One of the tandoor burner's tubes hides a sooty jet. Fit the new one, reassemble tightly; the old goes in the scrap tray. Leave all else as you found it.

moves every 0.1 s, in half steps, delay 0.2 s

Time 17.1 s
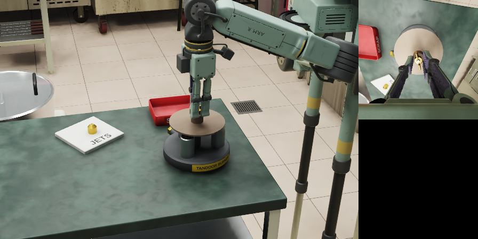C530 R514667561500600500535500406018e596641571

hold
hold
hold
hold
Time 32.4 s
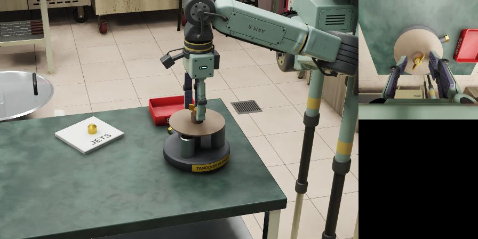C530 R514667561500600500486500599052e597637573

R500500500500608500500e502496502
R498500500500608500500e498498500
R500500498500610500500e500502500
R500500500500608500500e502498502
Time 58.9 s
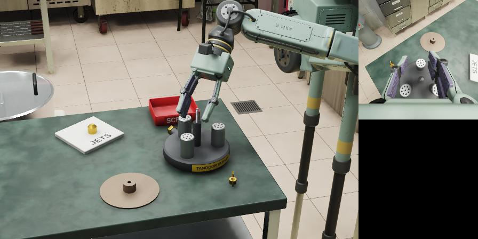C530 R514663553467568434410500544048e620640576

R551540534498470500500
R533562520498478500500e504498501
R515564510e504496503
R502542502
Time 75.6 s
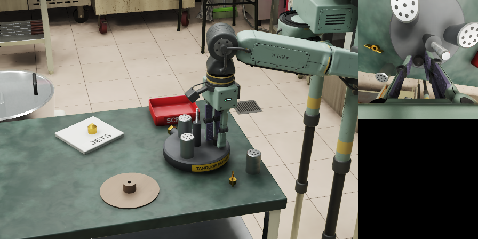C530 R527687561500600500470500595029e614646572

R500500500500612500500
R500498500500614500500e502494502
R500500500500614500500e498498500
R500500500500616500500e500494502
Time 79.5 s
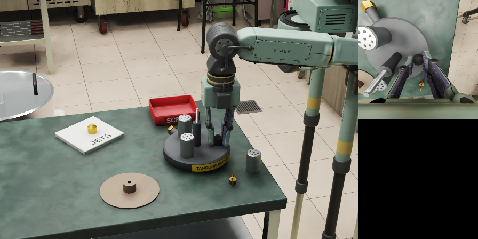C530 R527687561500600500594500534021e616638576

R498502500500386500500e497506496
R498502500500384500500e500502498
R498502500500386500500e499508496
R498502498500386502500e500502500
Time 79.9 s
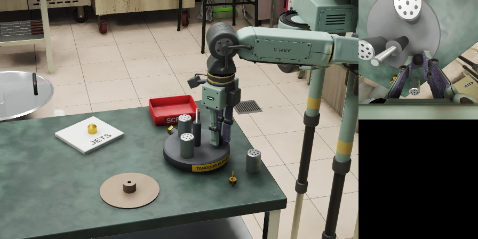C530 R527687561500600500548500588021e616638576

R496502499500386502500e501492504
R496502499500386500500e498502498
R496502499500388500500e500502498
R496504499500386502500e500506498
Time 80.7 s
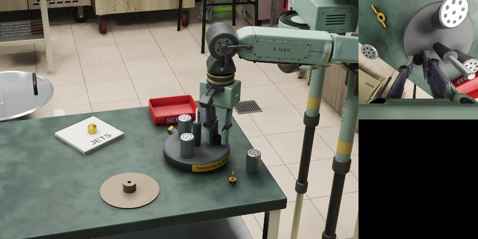C530 R527687562501600500409501541021e615638576

R497504496498384500500e500500500
R497504496498384500500e499510496
R497504496498386500500e500500500
R497504496500386500500e500500500
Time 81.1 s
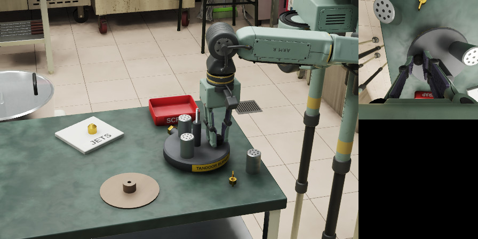C530 R527687562500600500408500460021e615638575

R499504496500386500500e500498500
R499504496498394500500e500502500
R499504496500430500500
R499504496500474500500
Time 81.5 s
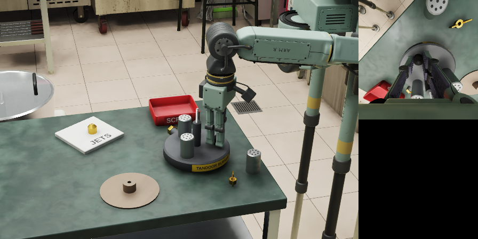C530 R527687562500600501467501406021e615638575

hold
hold
R500500498
R500496498
R500494498
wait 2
R500494498498500500510
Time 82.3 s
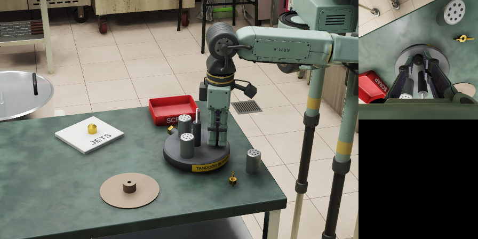C530 R527687562500600501487501401021e615638576

R500494498498500500508
hold
hold
hold
R500500500
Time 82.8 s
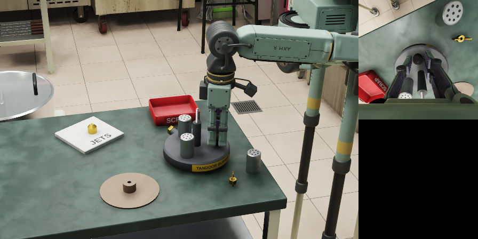C530 R527686561500600500487500401029e615637576

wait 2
R500500500500546500500
R500500500500592500500e494538483
R500500500500612500500
R500502500500616498500
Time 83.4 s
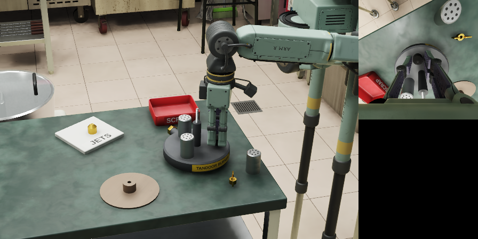C530 R527686561500600500475500403029e615638575

R500500500500614498500e495516493
R500500500500616500500e498504498
R500500500500612500500e502502500
R500500500500614500500e502496502
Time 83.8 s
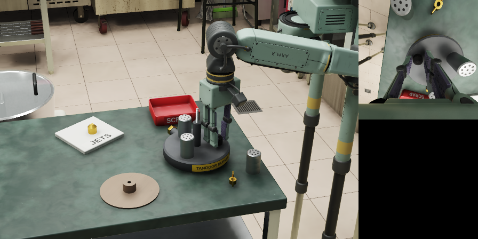C530 R527686561500600500408500462029e614645572

R500500500500614500500
R500500500500614500500e500494502
R500502500500612500500
R500500500500614500500e500494502
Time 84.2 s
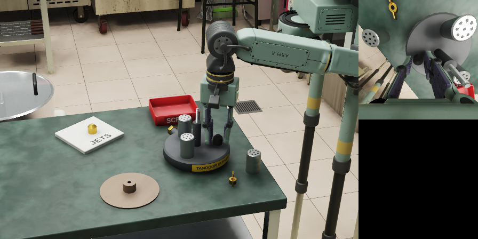C530 R527686561500600500406500533029e614646572

R500500500500614500500e502496502
R500498498500614500500e500500500
R500500500500614500500e502498502
R500500500500612500500
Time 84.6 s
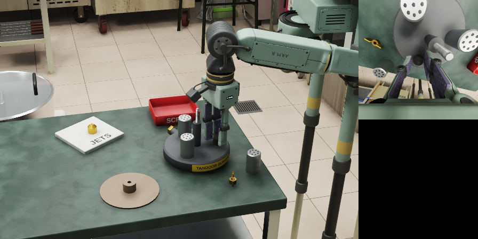C530 R527686561500600500460500592029e614645573

R500500500500612500500e502502500
R500500500500614500500e502500500
R500500500500616500500e500500500
R500500500500614500500e498498500
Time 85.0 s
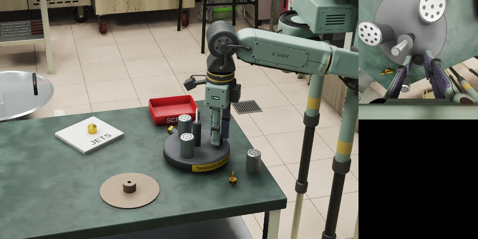C530 R527686561500600500539500592029e614646572

R500502500500616500500e498504498
R500502500500616500500e500494502
R500502500500614500500e500500500
R500500500500614500500e500496502
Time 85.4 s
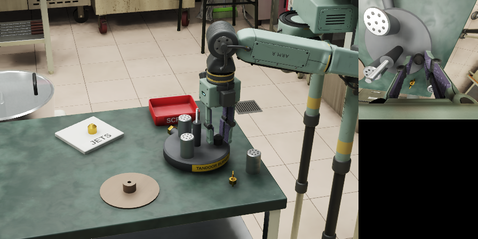C530 R527686561500600500597500523029e614646572

R500502500500614500500e500500500
R500502500500614500500
R500502500500614500500
R500502500500606500500e496502499
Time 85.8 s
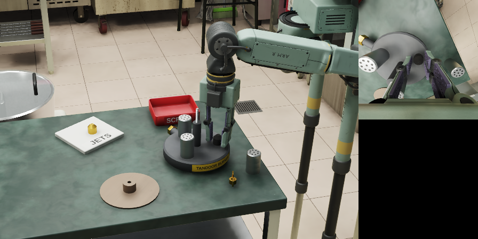C530 R527687561500600500588500453029e614645573

R500502500500568500500e505480507
R500500500500528500500
R500500500
hold
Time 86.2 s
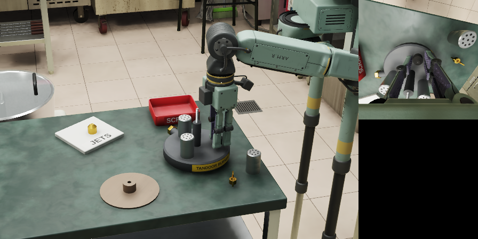C530 R527687561500600500537500407029e614647572

hold
hold
R500500500500500500471
hold
hold
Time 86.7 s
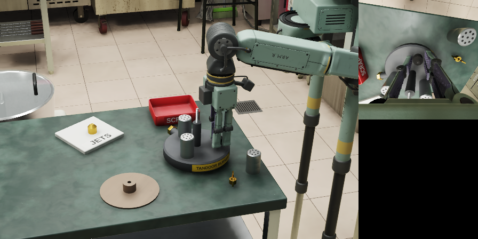C530 R527687561500600500535500406029e614646572

hold
hold
hold
hold
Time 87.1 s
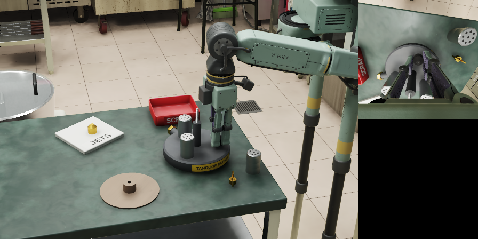C530 R527687561500600501535501406022e614646572

hold
hold
hold
R500500498500454500500
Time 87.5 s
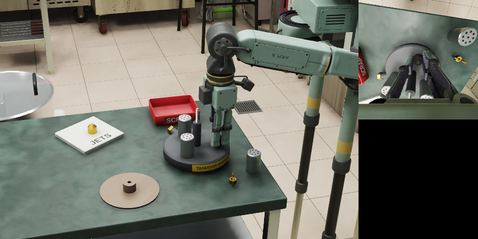C530 R527687561500600501535501406021e614646572

R500502498500408500500
R500502498500386500500
R500502500500384500500e504458518
R500502500500386498500e504464516
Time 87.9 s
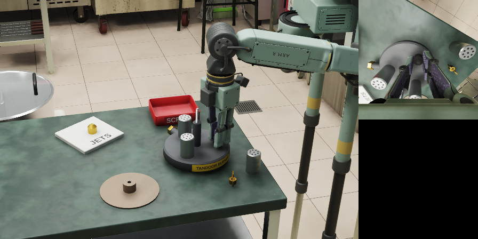C530 R527687561500600500570501428021e615644573

R500502500500386500500e503488506
R500502500500384500500e500498500
R500502500500386500500e497506496
R498502500500384500500e496502499
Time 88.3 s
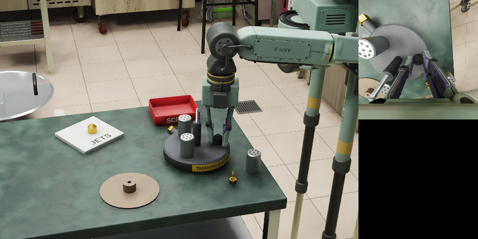C530 R527687561499600500600501503021e616638576

R498502500500384500500e498506498
R498502500500384500500
R498502500500386500500e500502498
R498502500500388502500
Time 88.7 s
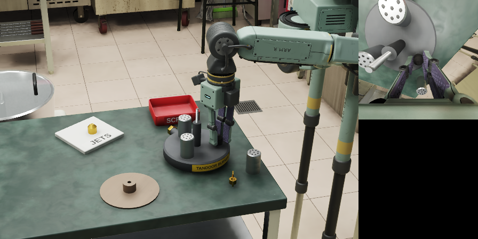C530 R527687561500600500557500582021e616638576

R496502499500386502500e499510496
R496502499500386500500e498504498
R496502499500384500500e497512494
R496502499500384502500e500500500
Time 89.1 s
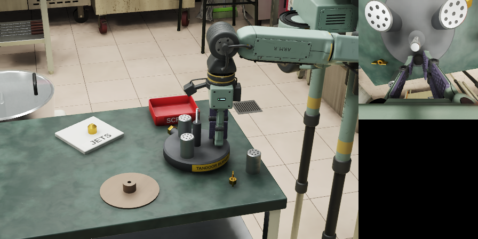C530 R527687561500600500489500599021e616638576

R496502499498386502500e499510496
R496502499498388500500
R497504496498384500500e500502498
R497504496498384500500e500502498
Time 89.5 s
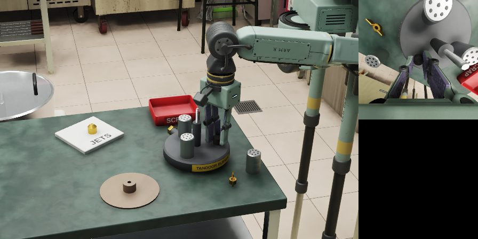C530 R527687562501600500414500551021e615638576

R497504496500386500500e499508496
R497504496500388500500e500502500
R497504496498386500500e503494504
R497504496498384500500e500500500
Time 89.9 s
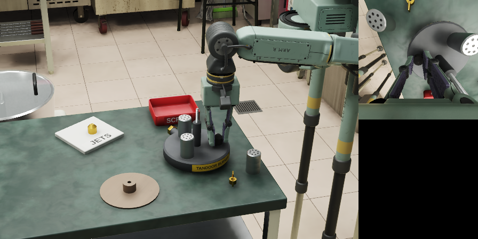C530 R527687562500600501402501481021e615639575

R497504496498386500500e500500500
R499504496500388500500e500506498
R499504496500392500500e500496502
R499504496500432500500
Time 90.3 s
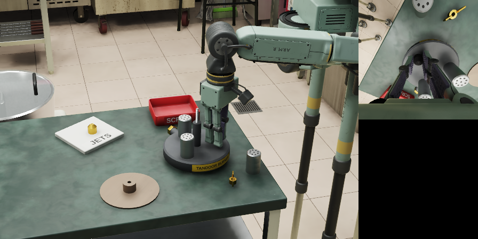C530 R527687562500600500448500415021e615638576

hold
R500504498498496498500
hold
R500504498500500500500
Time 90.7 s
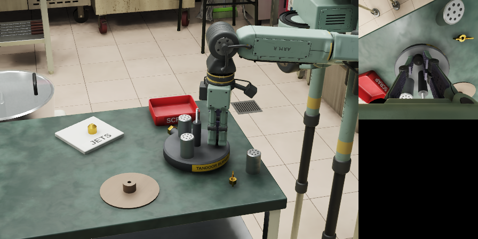C530 R527687562500600501486501401021e615637576

hold
R500500498
R500494498
hold
hold
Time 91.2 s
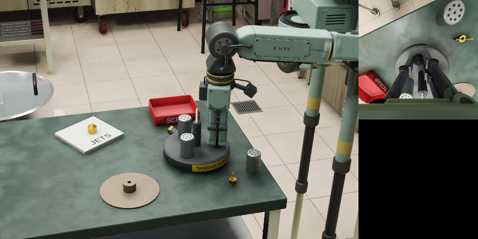C530 R527687562500600500487500401021e615637576

R500494498500502500510
R500494498500502500508
hold
hold
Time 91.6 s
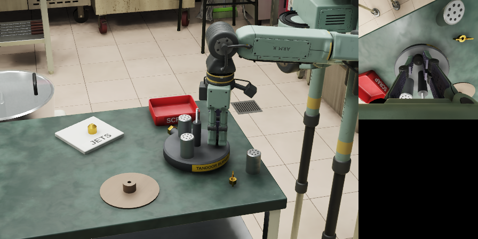C530 R527686561500600500487500401025e615637576

hold
hold
R500500500500546500500
R500500500500592500500
R500500500500612500500
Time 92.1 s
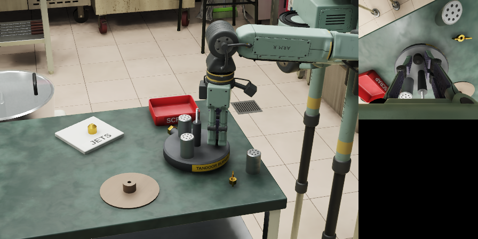C530 R527686561500600500486500401029e615636576

R500500500498612500500e494542483
R500500500500614500500e494534487
R500502500500618500500e499510496
R500500500500616500500
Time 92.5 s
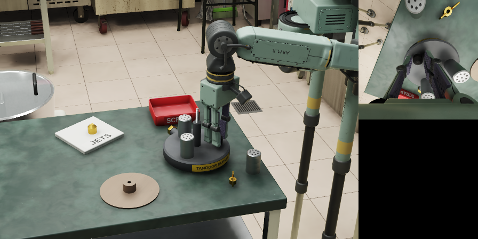C530 R527686561500600500424500434029e614643573

R500500500500616500500e502496502
R500502498500614500500e502498502
R500500500500614500500e503492504
R500500500500612500500e500500500
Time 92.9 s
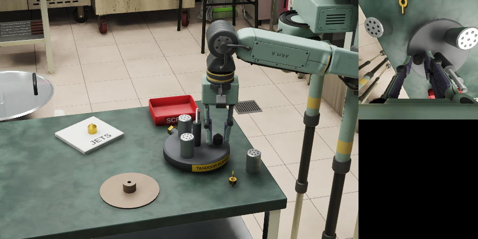C530 R527686561500600500401500513029e614646572

R500500500500616500500
R500500500500614500500e502502500
R500500500500612500500e502498502
R500498500500614500500e502494502
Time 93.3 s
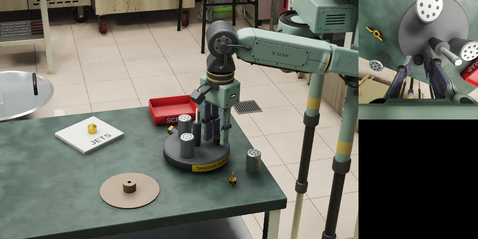C530 R527686561500600500443500582029e614646572

R498500500500616500500e502500500
R500500500500616500500e502502500
R500502500500612500500e502498502
R500500500500614500500
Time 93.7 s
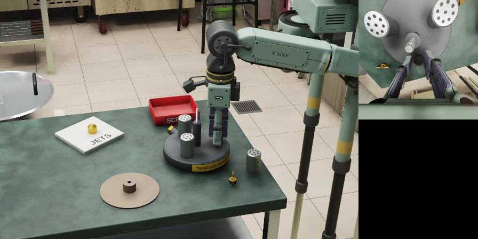C530 R527686561500600500521500598029e614645572

R500500500500614500500e500494502
R500502500500616500500e498498500
R500500500500612500500e502496502
R500502500500616500500e500502500
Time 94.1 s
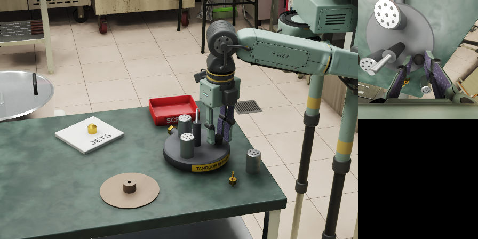C530 R527686561500600500586500550029e614646572

R500502500500614500500e498504498
R500502500500614500500e502496502
R500500500500612500500
R500500500500614500500
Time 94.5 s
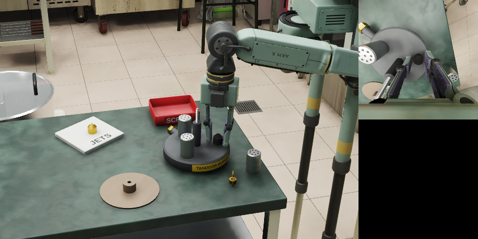C530 R527686561500600500596500470029e614646572

R500502500500606500500
R500504500500568500500e495516495
R500502500500528500500
R500500500
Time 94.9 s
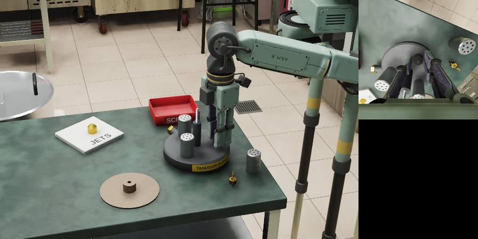C530 R527686561500600500546500411029e613650571

hold
R500500500500498500471
hold
hold
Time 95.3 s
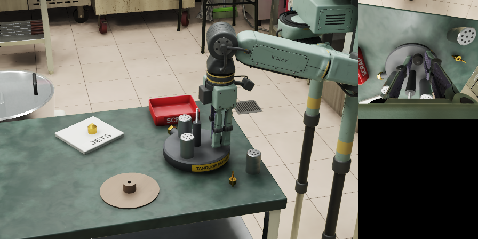C530 R527687561500600500534500406029e613650571

hold
hold
hold
hold
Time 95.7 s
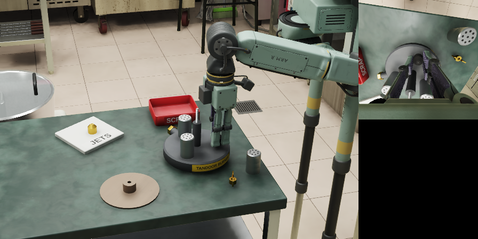C530 R527687561500600500535500406022e613650571

hold
hold
hold
R502500500500454500500
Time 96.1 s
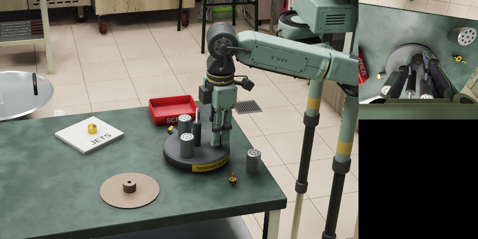C530 R527687561500600500535501406021e613650571

R502500500500408498500
R500500500500386498500
R500500500500386500500
R500500500500388500500e506460515
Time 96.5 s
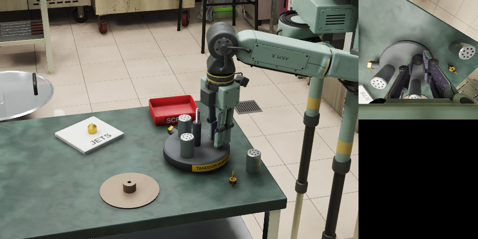C530 R527687561500600500570500429021e614648572

R500500500500388500500
R500500500500384500500
R498502500500384498500e499488504
R498502500500384500500e498498500
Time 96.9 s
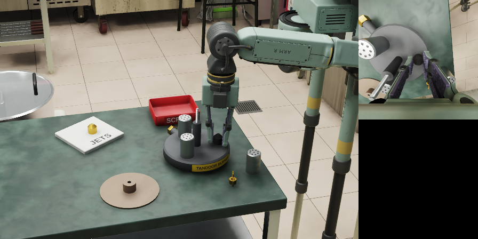C530 R527687561499600500600501502021e616640575

R498502500500386500500e497508496
R498502500500386500500e500502500
R498502500500384502500e499508496
R498502500500386502500
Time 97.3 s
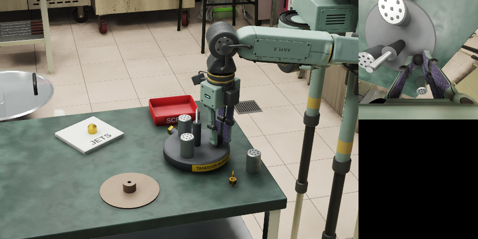C530 R527687561500600500566500575021e615638575

R496502499500386502500e498504498
R498502498500386500500e498500500
R498502498500386500500e497508496
R498502498500384500500e500498500
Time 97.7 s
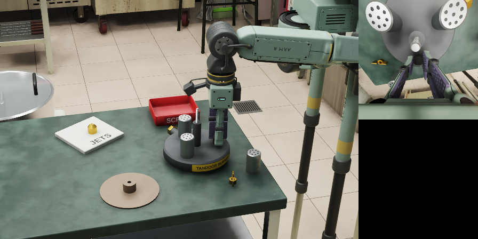C530 R527687561500600500489500599021e615638576

R498502498500386502500e500502500
R498502498498386500500e500500500
R498502498498386500500e500506498
R498502498498384500500e500502498
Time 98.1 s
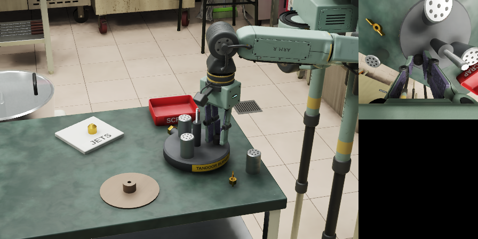C530 R527687562500600500420500559021e615638576

R497502496500384502500e500504498
R497502496500386500500e500502498
R497502496500384500500e500496502
R498502498498384500500e500502500
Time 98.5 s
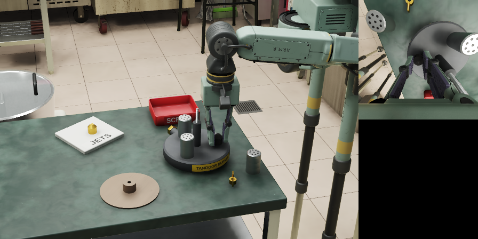C530 R527687562500600501402500481021e615638575

R500502498498384500500e500500500
R500502498500384500500e502506498
R500502498500392500500
R500502498500434500500e499492504
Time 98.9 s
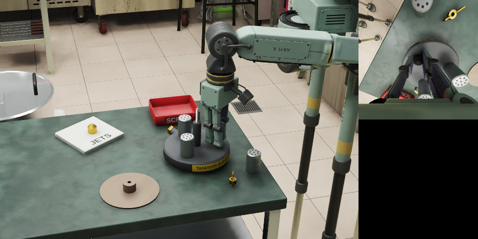C530 R527687562500600500448500415021e615638576

R500502498500472500500
hold
hold
R500498498
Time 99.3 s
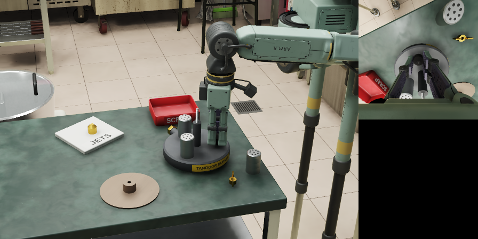C530 R527687562500600501487500401021e615637576

R500494498
hold
hold
hold
hold
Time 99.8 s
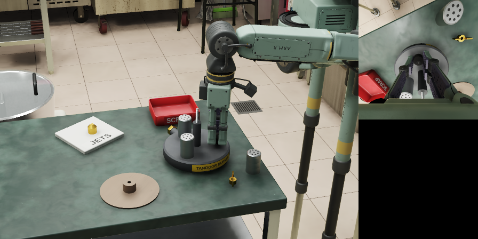C530 R527686561500600500487500401021e615637576

R500480500500506500500e497508494
R500458500498514502500e493506495
R497434504497538506500
R494424513495566509500
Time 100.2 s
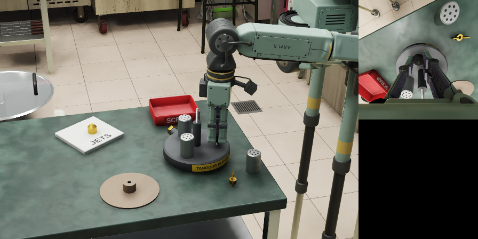C530 R527683561500600500484500401021e615637576

R482432535491588511500
R471452556488598514500
R467478569483602512500
R465498571481604511500e485540480
